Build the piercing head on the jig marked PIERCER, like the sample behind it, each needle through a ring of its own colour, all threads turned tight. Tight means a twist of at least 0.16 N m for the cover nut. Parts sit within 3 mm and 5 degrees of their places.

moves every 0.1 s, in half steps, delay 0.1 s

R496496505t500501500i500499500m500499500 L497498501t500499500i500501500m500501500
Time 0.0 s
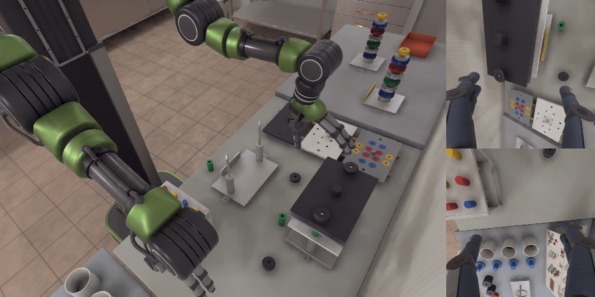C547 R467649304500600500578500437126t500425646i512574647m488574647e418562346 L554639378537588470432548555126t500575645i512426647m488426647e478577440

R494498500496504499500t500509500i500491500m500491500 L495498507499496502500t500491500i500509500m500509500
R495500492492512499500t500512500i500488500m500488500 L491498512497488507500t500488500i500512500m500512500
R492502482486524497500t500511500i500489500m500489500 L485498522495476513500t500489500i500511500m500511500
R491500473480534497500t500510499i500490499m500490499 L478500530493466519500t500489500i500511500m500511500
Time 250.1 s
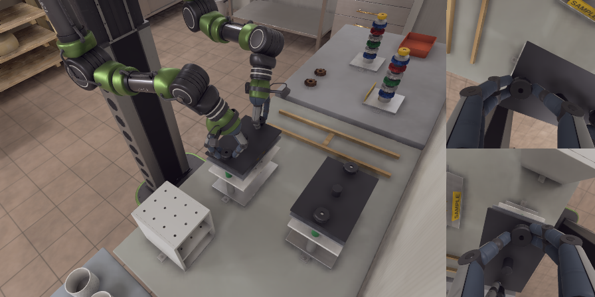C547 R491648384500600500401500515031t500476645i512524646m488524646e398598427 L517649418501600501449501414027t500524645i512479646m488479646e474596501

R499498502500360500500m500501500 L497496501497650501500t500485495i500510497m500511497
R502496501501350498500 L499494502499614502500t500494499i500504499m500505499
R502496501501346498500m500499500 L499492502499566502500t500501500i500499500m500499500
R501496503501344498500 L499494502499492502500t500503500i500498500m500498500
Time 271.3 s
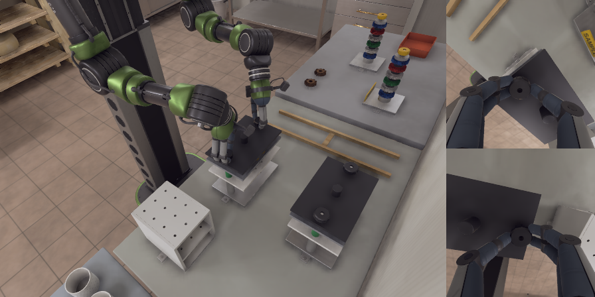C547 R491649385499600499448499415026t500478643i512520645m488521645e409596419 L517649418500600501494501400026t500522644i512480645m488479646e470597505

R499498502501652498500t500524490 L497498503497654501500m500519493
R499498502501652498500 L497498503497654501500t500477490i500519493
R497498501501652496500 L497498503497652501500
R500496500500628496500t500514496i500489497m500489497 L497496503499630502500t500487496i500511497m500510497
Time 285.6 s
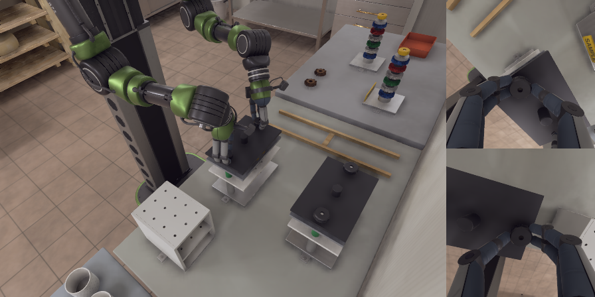C547 R491649385500600499456499410028t500477645i512522646m488522646e411595418 L517649418500600501503501400027t500523644i512479646m488479646e469597507

R500498500501648498500t500519492i500485495m500484494 L497498501498648499500t500476490i500517494
R500498500501652498500t500519492i500484495m500483494 L497496501497654501500t500477491i500516494
R500498500501654498500t500519493i500485495m500484495 L497496501497656501500t500479492i500515495m500515495
R500496500500652496500 L497496501497654501500t500480492i500514495
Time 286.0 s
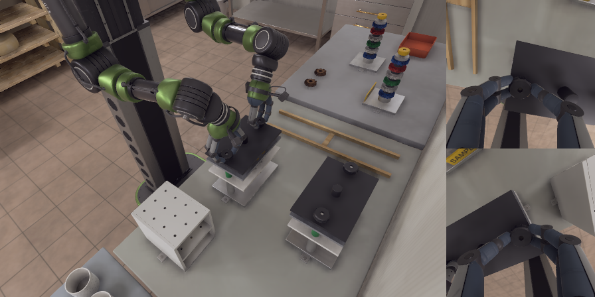C547 R491649385498600500405498469026t500477644i512521646m488520646e402597425 L517649418502600500431502428026t500523644i512480646m488480646e475595499

R500496500500628496500t500511497i500492498m500491498 L497496501499630502500t500489497i500508498m500508498
R500496500498584495500t500501500i500499500m500499500 L497496501499586502500t500499500i500501500m500501500
R499496502500522496500t500499500i500501500m500501500 L497496501499524502500t500501500i500499500m500499500
R499498502499454497500t500498500i500502500m500503500 L498498499499456502500t500502500i500498500m500498500
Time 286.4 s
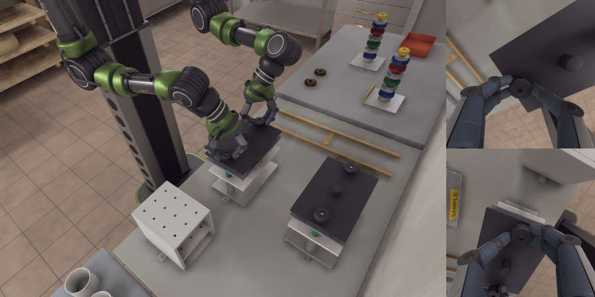C547 R491649384500600501402500522030t500476645i512522646m488522647e397598428 L517649418501600499404501473029t500524645i512478646m488478646e481593492

R499498502498402499500i500502499 L498498499501402503500t500502500i500498500m500498500
R499498502498368499500i500501500 L499498502501368503500
R501498503499354497500t500499500i500501500 L499498502499354502500m500500499
R501498503501348498500t500500499 L497498501497348501500t500499499
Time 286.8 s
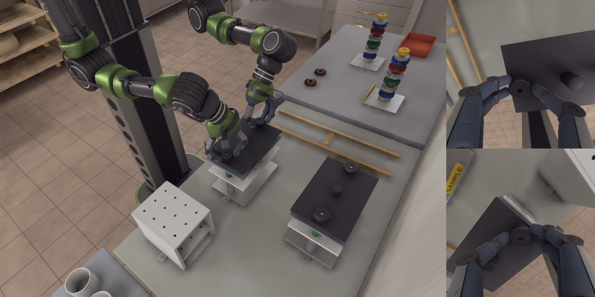C547 R491649385499600500407499464033t500474645i512524646m488524647e402597425 L517649418501600501435501424033t500526645i512476646m488476646e475596499

R501496503501346498500 L497498501497348501500t500500499i500498500m500498500
R500496500501348498500i500501500m500502500 L497498501497350501500t500499500m500498500
R499496502503362499500 L500496500496364500500
R499496504503404499500t500500501i500502500 L499496497496406499500
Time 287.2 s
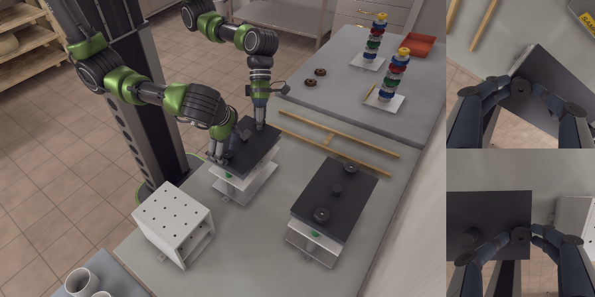C547 R491649384500600499461499408034t500474644i512524646m488525647e412595417 L517649418500600502509502400035t500526645i512475646m488475646e468597507

R499496504 L499496497496448499500t500499500
hold
Rt500499501 Lt500501500
Li500499500m500499501
